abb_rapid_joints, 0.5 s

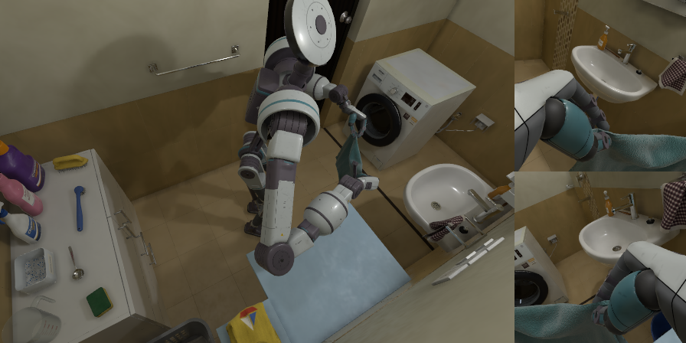R joints 5 61 -16 140 38 -42 81, 466 -149 987, 6 74 -66, 99 -13 -6, 0, tips 19 45 153, 26 64 154, 6 63 156. L joints 2 48 -8 138 48 -49 63, 471 132 991, 4 -76 -65, -99 -9 5, 0, tips 24 -48 152, 30 -69 154, 6 -64 154. Torso joints 534. Base. Camera -72 -934 2055, 1 57 -82, 99 8 6
T_ROB_R: MoveAbsJ [4.7,61.0,-16.4,139.7,37.8,-41.7,81.0], vmax, fine, tool0;
T_ROB_R: g_MoveTo 0.0;
T_ROB_R: Set_thumb [18.6,44.9,153.0];
T_ROB_R: Set_index [25.8,64.4,154.2];
T_ROB_R: Set_middle [6.0,63.4,156.1];
T_ROB_L: MoveAbsJ [2.0,48.1,-7.7,138.3,47.8,-49.3,63.5], vmax, fine, tool0;
T_ROB_L: g_MoveTo 0.0;
T_ROB_L: Set_thumb [24.0,-48.1,152.5];
T_ROB_L: Set_index [30.4,-69.1,153.6];
T_ROB_L: Set_middle [6.5,-63.8,153.6];
Set_torso [534.3];
Set_base [0.0,0.0,0.0];

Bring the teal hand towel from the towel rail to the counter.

T_ROB_R: MoveAbsJ [4.8,60.9,-16.5,139.7,37.7,-41.8,81.0], vmax, fine, tool0;
T_ROB_R: g_MoveTo 0.5;
T_ROB_R: Set_thumb [24.7,72.0,143.0];
T_ROB_R: Set_index [28.5,46.6,146.3];
T_ROB_R: Set_middle [6.9,51.0,149.3];
T_ROB_L: MoveAbsJ [2.2,48.1,-7.8,138.2,47.9,-49.3,63.4], vmax, fine, tool0;
T_ROB_L: Set_thumb [24.9,-72.6,142.2];
T_ROB_L: Set_index [29.5,-55.3,147.7];
T_ROB_L: Set_middle [6.8,-56.6,149.8];
Set_base [-22.8,69.2,-11.5];
